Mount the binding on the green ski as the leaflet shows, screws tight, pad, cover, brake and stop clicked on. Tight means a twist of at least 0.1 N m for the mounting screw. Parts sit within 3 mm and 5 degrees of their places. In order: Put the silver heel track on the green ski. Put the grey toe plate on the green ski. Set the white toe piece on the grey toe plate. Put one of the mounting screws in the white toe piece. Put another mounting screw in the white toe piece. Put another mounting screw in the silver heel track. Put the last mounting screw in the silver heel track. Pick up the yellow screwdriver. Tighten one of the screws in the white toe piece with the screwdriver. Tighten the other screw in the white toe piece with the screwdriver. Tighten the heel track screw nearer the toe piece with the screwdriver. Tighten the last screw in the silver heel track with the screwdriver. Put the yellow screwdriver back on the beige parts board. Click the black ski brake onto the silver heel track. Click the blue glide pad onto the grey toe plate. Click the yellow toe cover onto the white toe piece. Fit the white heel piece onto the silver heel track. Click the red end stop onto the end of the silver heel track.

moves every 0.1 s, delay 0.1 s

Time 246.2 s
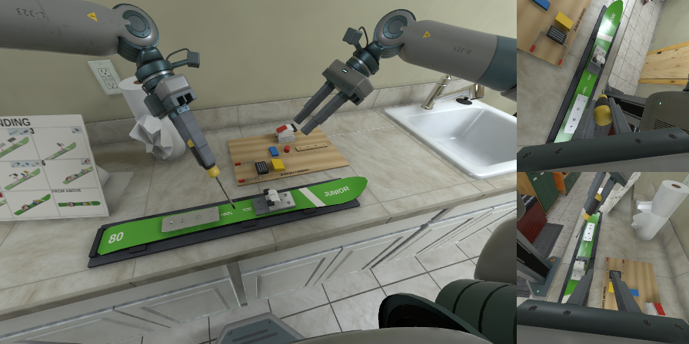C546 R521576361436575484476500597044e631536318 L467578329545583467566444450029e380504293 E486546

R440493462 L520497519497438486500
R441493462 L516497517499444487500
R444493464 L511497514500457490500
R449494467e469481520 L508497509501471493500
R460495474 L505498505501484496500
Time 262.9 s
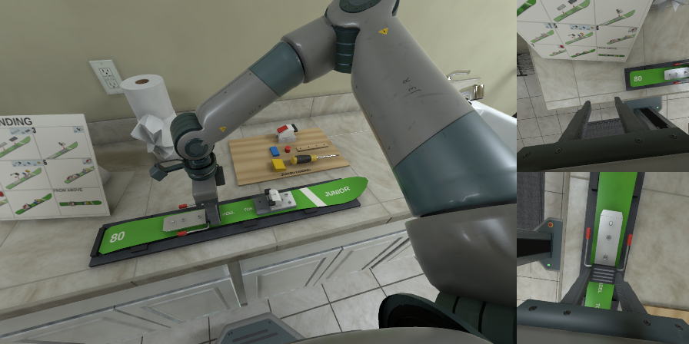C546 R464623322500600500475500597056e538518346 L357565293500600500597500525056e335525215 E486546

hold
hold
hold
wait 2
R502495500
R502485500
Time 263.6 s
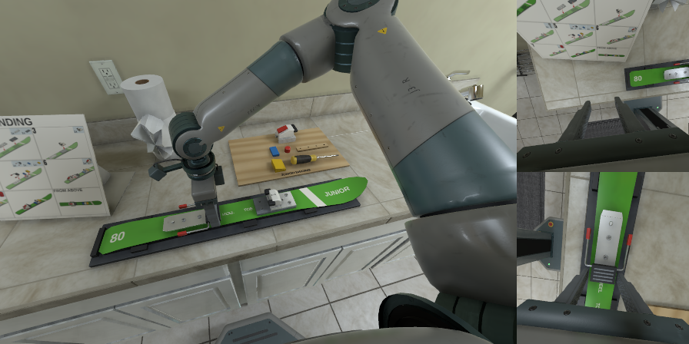C546 R464623322500600500475500597068e537518346 L357565293500600500597500525056e335525215 E486546

R507472508e513485496
R514462520e526482496
R524463535e539485498
R532472547e546495501
R537484555e548504503
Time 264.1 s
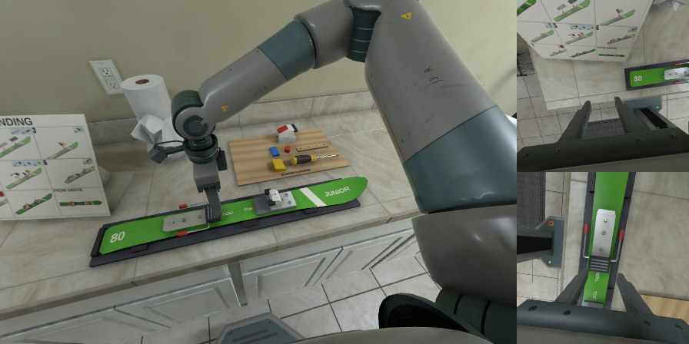C546 R468612328500600500475500597068e545513345 L357565293500600500597500525056e335525215 E486546

R539494560e546511504
R540501560e542515504
R540505560e538518504
R540507560501500500497e534518503
R540509560e530519503
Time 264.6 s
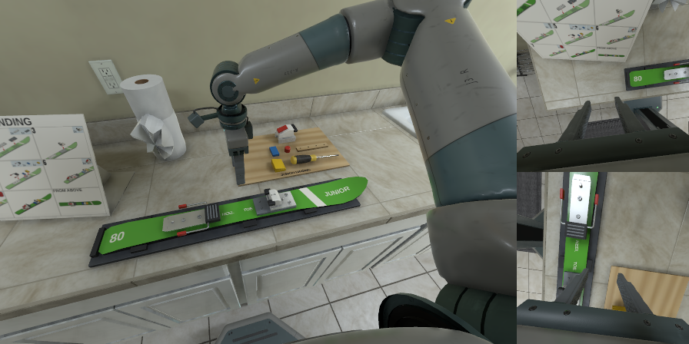C546 R482609351500600500475501597068e563516346 L356565293500600500597500525056e334525215 E486546

R540512560e526518502
R540513560
R539515559
R539515559
R538516557
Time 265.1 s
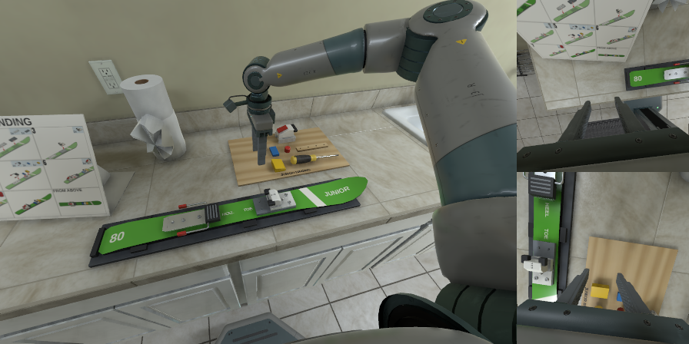C546 R497614376500600500475500597065e574524347 L356565292500600500597500525056e334525215 E486546

R536516554
R530514545
R523510534
R514506521
R508502510
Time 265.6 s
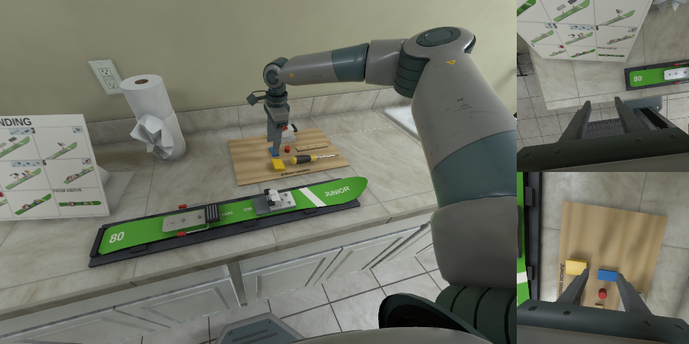C546 R510620397500600499475501597065e578532349 L356565292500600500597500525056e334526215 E486546

hold
hold
R501499499500500500500
hold
hold
R500505499
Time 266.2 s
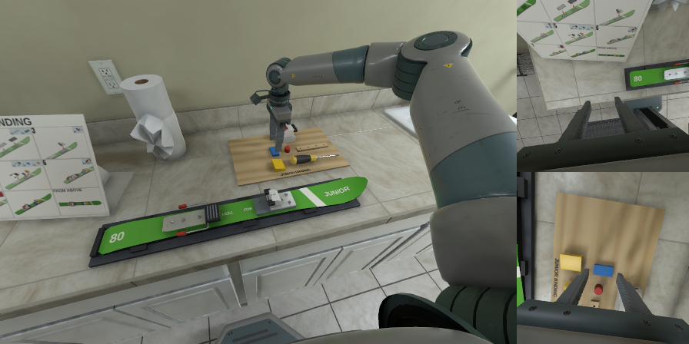C546 R512621400500600500475500597065e578533349 L356565292500600500597500525056e334526215 E486546

R500511499
R500518499
R501521500
R501520500
R501515500
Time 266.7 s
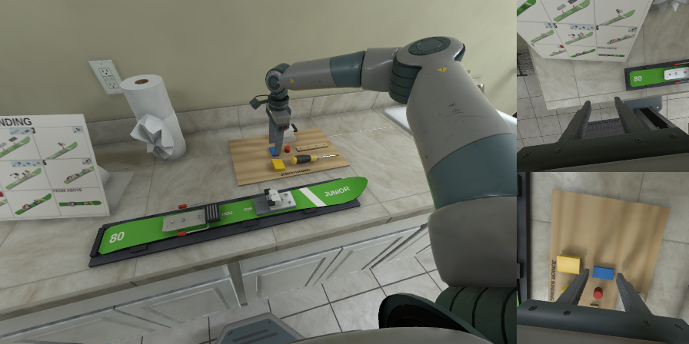C546 R511626400500600500475500597065e577536350 L356565292500600500597500525056e334526215 E486546

R501509499
hold
hold
hold
R501499499500501501460
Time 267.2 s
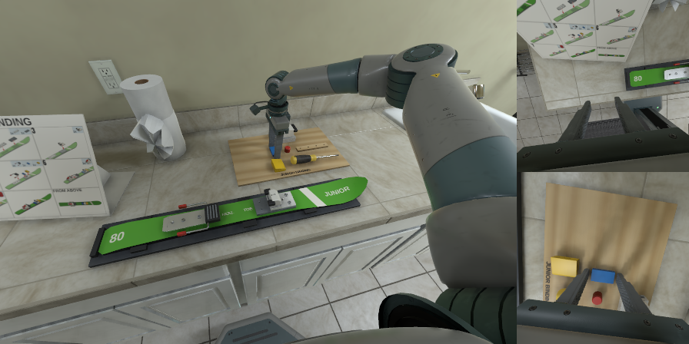C546 R511630400500600500475500597065e577538350 L356565292500600500597500525056e334526215 E486546

R501499499500501500460e495498501
R501499499500500500460
R501499499500500500490
R501494499500500500490
R502485499500500500490
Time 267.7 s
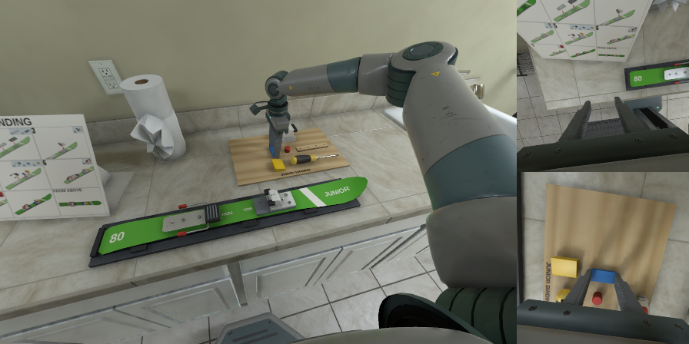C546 R511630400500600500475500597052e576537350 L356565292500600500597500525056e334526215 E486546

R500471495
R498457487
R494451473
R491453458
R488462446e510470489
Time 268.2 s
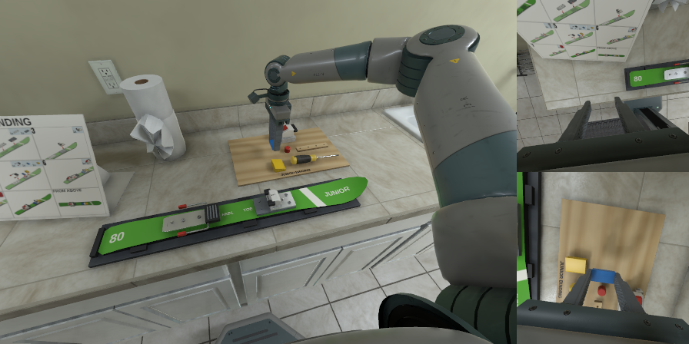C546 R511619397500600500475500597051e578531348 L356565292500600500597500525056e334526215 E486546

R486471439e509473489
R485478435e506477491
R484483433e503479492
R484488432e499482494
R484491431e495483495
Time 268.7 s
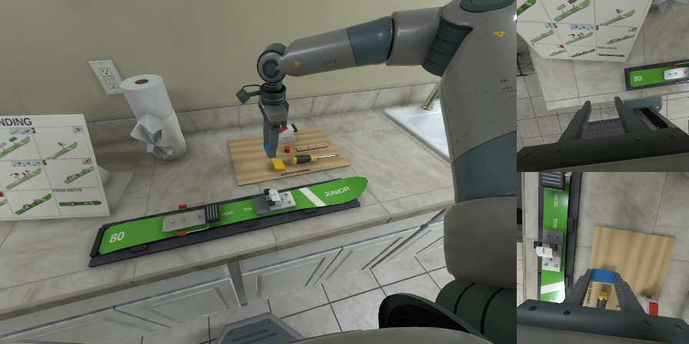C546 R504606371500600501475499597051e583519344 L356565292500600500597500525056e334525215 E486546

R483495431e491485497
R483500431e486486498
R483506432e481490501
R484515434499499501500e477494503
R487524444
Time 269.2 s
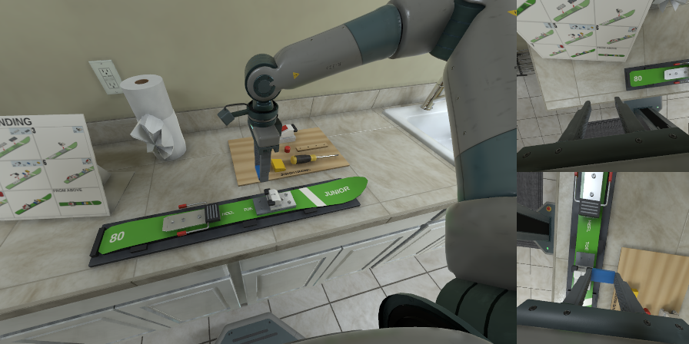C546 R497605344500600501475499597051e579512342 L356565293500600500597500525056e334525215 E486546

R491534460
R496537476
R499532488
R501522495
R501511498500500500500
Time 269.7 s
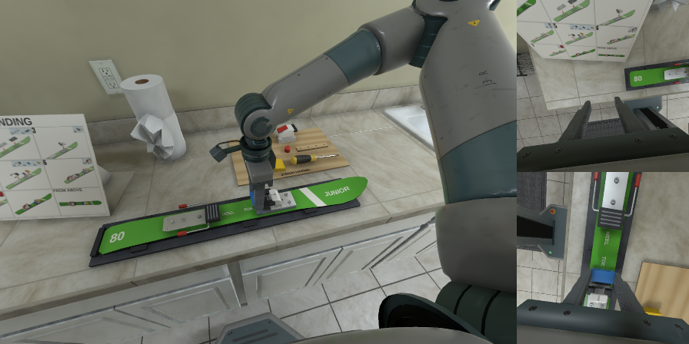C546 R494618330500600500474500597051e571516345 L356565293500600500597500525056e334525215 E486546

hold
hold
hold
hold
R505501500
R509503501
